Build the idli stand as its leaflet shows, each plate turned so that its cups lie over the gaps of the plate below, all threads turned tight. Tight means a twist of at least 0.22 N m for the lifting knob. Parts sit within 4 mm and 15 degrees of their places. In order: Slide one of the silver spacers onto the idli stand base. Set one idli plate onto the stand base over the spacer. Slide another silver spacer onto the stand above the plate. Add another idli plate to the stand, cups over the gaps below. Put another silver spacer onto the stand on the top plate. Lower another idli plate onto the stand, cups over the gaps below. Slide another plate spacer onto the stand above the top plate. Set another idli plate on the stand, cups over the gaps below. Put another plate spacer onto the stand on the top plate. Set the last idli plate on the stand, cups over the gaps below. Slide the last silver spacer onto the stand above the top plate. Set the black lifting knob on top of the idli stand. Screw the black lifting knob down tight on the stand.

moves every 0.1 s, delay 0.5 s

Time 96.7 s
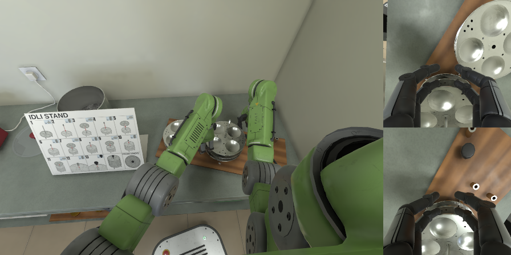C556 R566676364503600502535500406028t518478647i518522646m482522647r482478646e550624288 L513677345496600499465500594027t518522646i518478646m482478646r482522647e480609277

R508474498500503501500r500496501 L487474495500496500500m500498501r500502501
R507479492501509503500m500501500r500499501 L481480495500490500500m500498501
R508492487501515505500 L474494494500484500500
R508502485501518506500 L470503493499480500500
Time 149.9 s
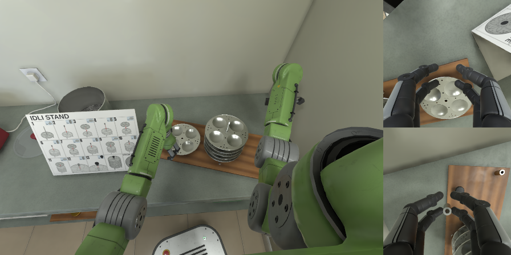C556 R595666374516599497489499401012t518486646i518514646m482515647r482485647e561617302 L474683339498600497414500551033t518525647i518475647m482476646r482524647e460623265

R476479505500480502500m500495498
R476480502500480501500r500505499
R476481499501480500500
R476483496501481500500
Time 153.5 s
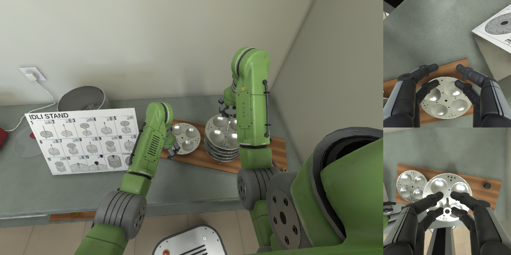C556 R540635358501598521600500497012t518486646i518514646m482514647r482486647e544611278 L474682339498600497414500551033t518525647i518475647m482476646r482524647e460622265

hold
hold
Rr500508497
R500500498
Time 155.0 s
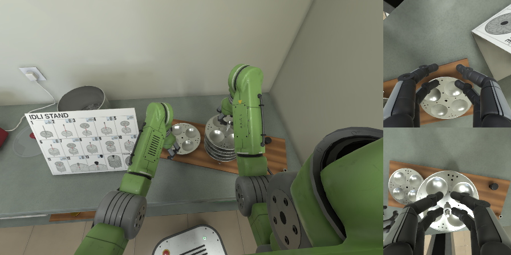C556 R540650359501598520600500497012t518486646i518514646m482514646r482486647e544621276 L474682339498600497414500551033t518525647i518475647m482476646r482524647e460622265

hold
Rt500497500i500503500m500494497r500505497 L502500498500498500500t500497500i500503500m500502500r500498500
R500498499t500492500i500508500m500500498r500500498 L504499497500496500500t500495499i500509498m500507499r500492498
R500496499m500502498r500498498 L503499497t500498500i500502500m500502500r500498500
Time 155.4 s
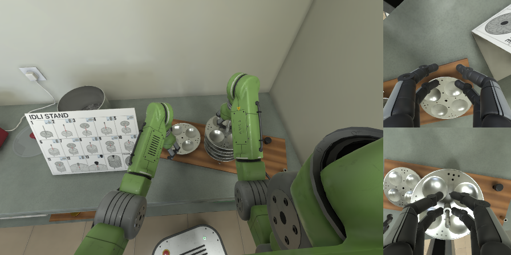C556 R540654359501598521600500497012t518486646i518514646m482514646r482486647e544623275 L474682339498600497414500551033t518525647i518475647m482476646r482524647e460622265

R499493498m500503499r500497499
R499485496m500503500r500497499
R499477498500501500500m500504501r500496501 Li500499500
R495475513498504501500m500504501r500496501
R491480531497508501500m500504501r500496502
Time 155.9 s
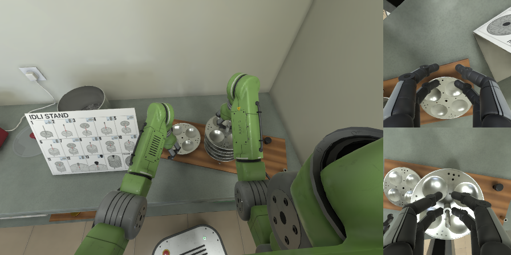C556 R540654359501598521600500497022t518481646i518518646m482515646r482485646e544623275 L475681339498600497412500548025t518521646i518480646m482479646r482520646e461622265

R486490545496511501500
R483502550496513501500
R477515546496513501500
R472526537497512501500
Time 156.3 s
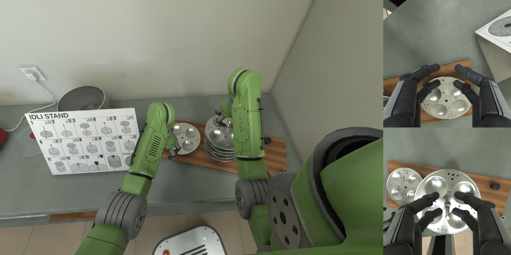C556 R540649358501598521600500497028t518478646i518522646m482518645r482482645e544621275 L475682339498600497412500548027t518522647i518478647m482478646r482521647e461622265

R468534527497511501500
R466538520498510502500
R465541516499509502500
R465543513499509501500
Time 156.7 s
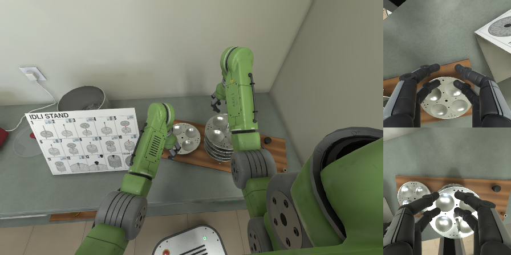C556 R535645374502599515598501483028t518478646i518522646m482522646r482478647e541613294 L475682339498600497412500548027t518522647i518478647m482478646r482521647e461622265

R466543511499508501500
R469541509499507502500
R475533506500506502500
R481523503500505501500
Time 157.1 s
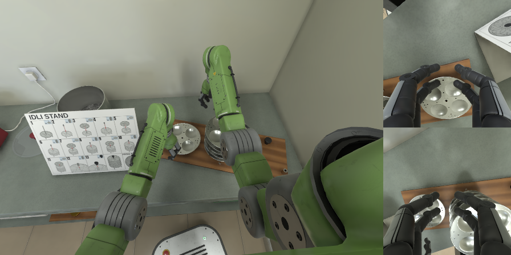C556 R523658387503600508594500467028t518478646i518522646m482522646r482478647e535614308 L475682338498600497412500548027t518522647i518478647m482478646r482521647e461622264

R490512500
R496504498
hold
hold
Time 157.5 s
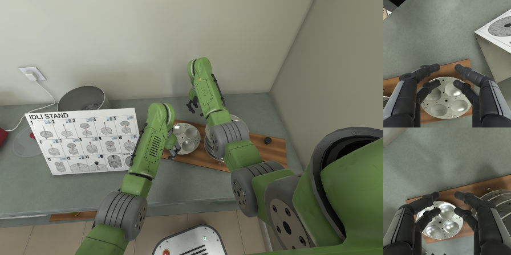C556 R508677392502600503590499456028t518478646i518522646m482522646r482478647e528614316 L475682338498600497412500548027t518522647i518478647m482478646r482521647e461622264

R500500499
hold
hold
hold
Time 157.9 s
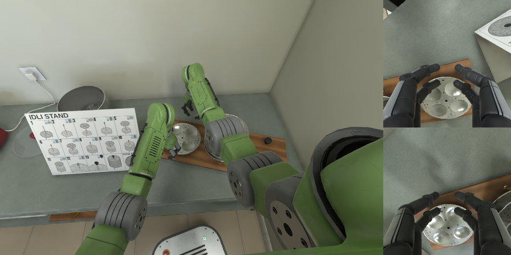C556 R505681393502600503588500453028t518478646i518522646m482522646r482478647e526614317 L475682338498600497412500548027t518522647i518478647m482478646r482521647e461622264

R499508498 L500508499
R499518498 L500518500
R499526497 L501527500
R499527498 L501529501501499499500
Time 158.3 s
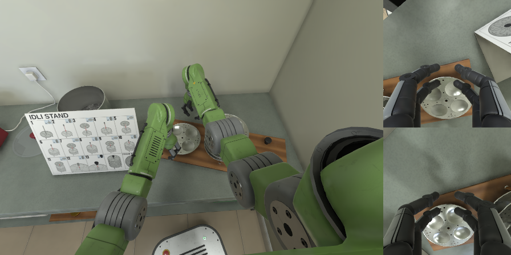C556 R505682393502600503588500453028t518478646i518522646m482522646r482478647e526614317 L475682338498600497412500548027t518522647i518478647m482478646r482521647e461622264

R499525497 L501526500
R499518498e498494505 L500519500
R499509496 L501509501
R498502494 L502502502
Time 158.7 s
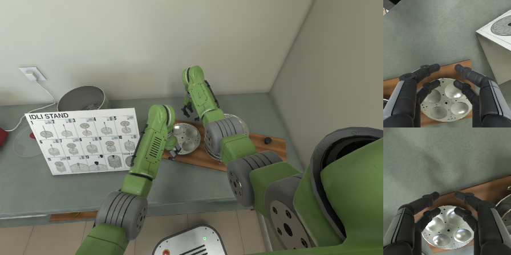C556 R505687393502600503588500453028t518478646i518522646m482522646r482478647e526615318 L475686339498600496412500548027t518522647i518478647m482478646r482521647e461624265

R498500493 L502500502
R498500494 L502500503r500501500
R498500495 L502500503
L501500502r500502500
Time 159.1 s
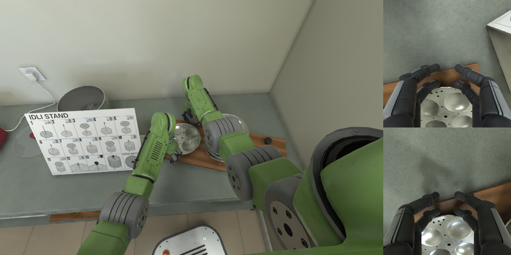C556 R504697393502600503588500453028t518478646i518522646m482522646r482478647e525614319 L476697339499600497412500547027t518522647i518478647m482478646r482521647e461626266

R499500496 L501500501
Lr500502501
R499498496m500500501 L500497501
R499495496 L500495501m500499501
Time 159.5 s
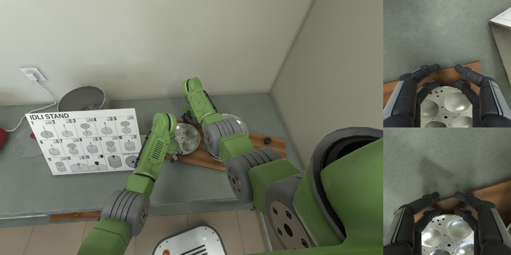C556 R503697391502600504588500453028t518478646i518522646m482522646r482478646e525616317 L477697341499600497412500547027t518522647i518478647m482478646r482521646e462626268

R499491497 L500491502
R499490496 L501488501
R499492496 L501490501m500501500
Rr500501500 Lm500502500
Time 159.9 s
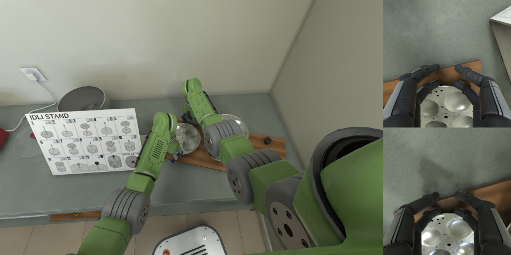C556 R503697391502600504588500453028t518478646i518522646m482522646r482478647e525616317 L477697341499600497412500547027t518522647i518478647m482478646r482522646e462626268

hold
L500497501
R499497497m500500499 L500495501m500502499
R500487496499501500500r500502499 L499485502500501500500r500499500
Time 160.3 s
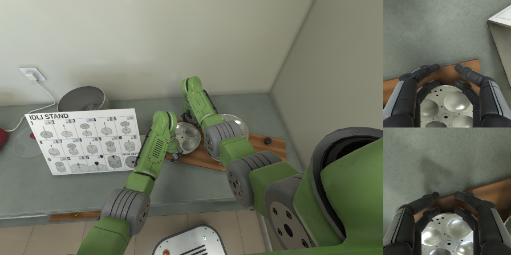C556 R503694391502600504588500453028t518478646i518522646m482522647r482477647e526617315 L477694341499600497412500547027t518522647i518478647m482476647r482523647e462625267

R501474495500502500500 L498472502501502500500m500502499
R502461495500504501500 L497458503501503500500m500502499
R503453493499505500500 L496450502501505500500
R504448494499506500500 L496446504500506500500m500503499r500499499
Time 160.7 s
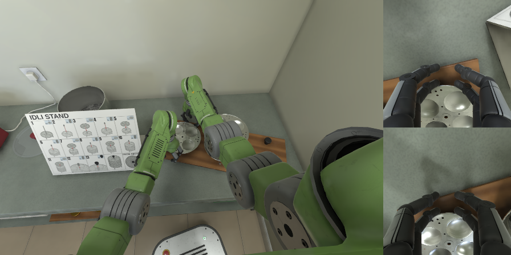C556 R503694391502600504588500453028t518478646i518522646m482522647r482477647e526617316 L477694341499600497412500547027t518522647i518478647m482477647r482523647e462625267

R504448493499506500500 L496446504500506500500
R505447493499506500500m500499500 L496445505500506500500r500498499
R506448492499507500500 L498446504500506500500
R512449490498509500500 L502447503500508500500
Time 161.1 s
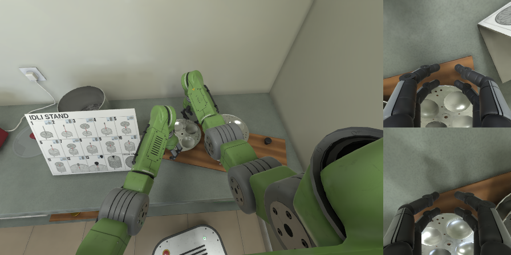C556 R504682390501600504586501449028t518478646i518522646m482522646r482478646e527616313 L476682341499600497414500550027t518522647i518478647m482477647r482523647e461621267

R519452487498510500500r500502500 L507449503500509501500
R526458485499510500500 L514456502500510501500
R531467483499511500500 L519465501500511500500
R535476482498511500500 L523474500500511500500
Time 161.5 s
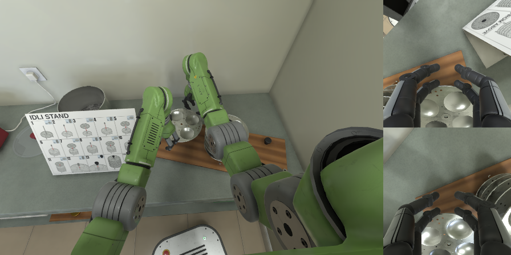C556 R507661389502600505582501442028t518478646i518522646m482522646r482478646e528611313 L474662343498600497419500558027t518522647i518478647m482478647r482522646e461611270

R537484481498511500500 L526481500500511500500
R539491480499511500500r500503499 L529489500500511500500m500503500r500498500
R541495479499511500500m500500501 L531494500500511499500
R542498479499511500500 L533496499501511499500
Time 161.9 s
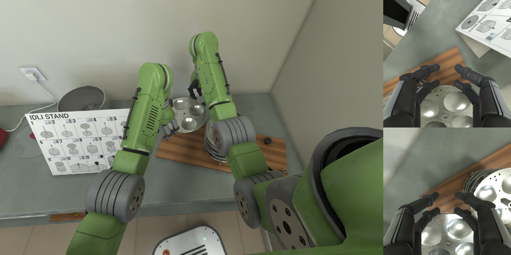C556 R515645385502600504574501433028t518478646i518522646m482522646r482477647e531605311 L477645344497600498426500567027t518522647i518478647m482478647r482522646e463602272

R542499479499512500500 L534497499501511499500m500504499
R541499478499512500500 L534497499501511499500m500505499
R541499478499511500500 L535498500500511499500
R540499479499511500500m500500499 L535498500501511499500
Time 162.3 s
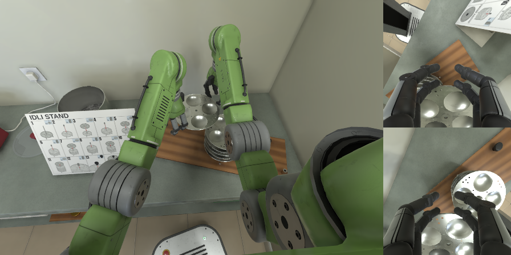C556 R530638379503600504562501422028t518478646i518522646m482522646r482477647e538603305 L486638344496600497438500578027t518522647i518478647m482477647r482522646e467595274

R536501480499510501500 L533498500501511499500m500505498e517492506
R527506484499508501500 L525503499501508499500
R516510489499505500500r500503499 L517508499501505499500
R506508494 L509507499
